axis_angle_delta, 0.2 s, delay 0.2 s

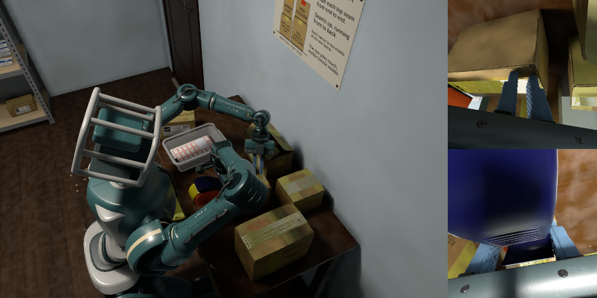R 343 -11 897, 3 0 -100, 2 100 0, 58. L 496 21 883, -29 -47 -84, 86 -51 -1, 13. Base. Camera 43 -683 1895, 28 63 -73, 91 -42 -2

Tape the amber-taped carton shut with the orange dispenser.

right position: -2.2 0.1 -0.3; rotation: 0.04 1.00 0.03 10.1; gripper: 4.8
left position: 0.0 -0.1 -0.5; rotation: 0.41 -0.76 0.51 0.1; gripper: 1.3
base: 0.0 0.0 0.0
